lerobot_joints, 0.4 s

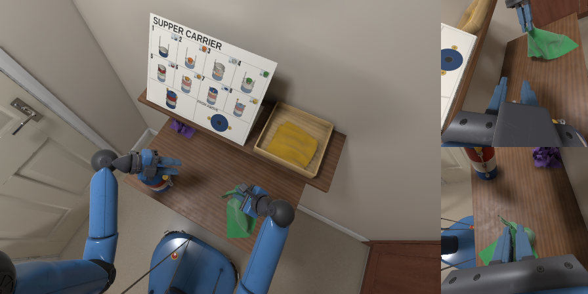R joints -6 2 108 34 -95 102, 469 -50 236, 14 57 -81, 99 -1 16, 11. L joints 28 -10 122 59 -96 -122, 435 189 308, 48 -71 -51, -72 0 -69, 28. Torso joints 841. Base. Camera 293 -51 1037, 36 17 -92, 47 -88 2
{"right_j1.pos": -6.2, "right_j2.pos": 1.8, "right_j3.pos": 108.2, "right_j4.pos": 33.6, "right_j5.pos": -94.9, "right_j6.pos": 101.6, "right_grip.pos": 12, "left_j1.pos": 28.2, "left_j2.pos": -10.4, "left_j3.pos": 121.5, "left_j4.pos": 59.5, "left_j5.pos": -95.7, "left_j6.pos": -122.1, "left_grip.pos": 30, "t1.pos": 840.8, "forward.pos": 0.0, "left.pos": 0.0, "turn_left.pos": 0.0}

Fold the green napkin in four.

{"right_j1.pos": -4.0, "right_j2.pos": 5.4, "right_j3.pos": 104.7, "right_j4.pos": 37.5, "right_j5.pos": -101.0, "right_j6.pos": 104.3, "right_grip.pos": 7, "left_j1.pos": 22.7, "left_j2.pos": -17.4, "left_j3.pos": 122.0, "left_j4.pos": 59.6, "left_j5.pos": -85.2, "left_j6.pos": -128.4, "left_grip.pos": 30, "t1.pos": 840.8, "forward.pos": 0.1, "left.pos": 0.0, "turn_left.pos": 0.0}
